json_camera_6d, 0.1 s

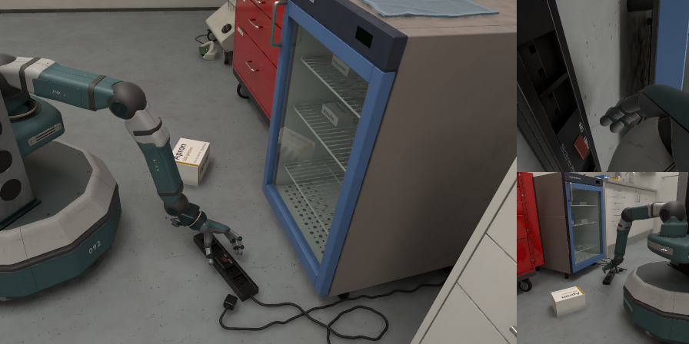R -110 273 1364, 27 96 1, 83 -24 50, 86, tips 15 -3 124, 21 97 126, 4 100 125. Camera 1103, 9 -79 -61
{"arm": {"position": [-0.110, 0.273, 1.364], "rotation": [-0.485, 0.132, 0.864, 0.831, -0.239, 0.503], "gripper": 0.086, "thumb": [0.015, -0.003, 0.124], "index": [0.021, 0.097, 0.126], "middle": [0.004, 0.100, 0.125]}}

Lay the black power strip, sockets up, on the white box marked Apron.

{"arm": {"position": [-0.112, 0.290, 1.377], "rotation": [-0.485, 0.133, 0.865, 0.831, -0.239, 0.503], "gripper": 0.077, "thumb": [0.015, 0.002, 0.124], "index": [0.021, 0.093, 0.125], "middle": [0.004, 0.095, 0.125]}}
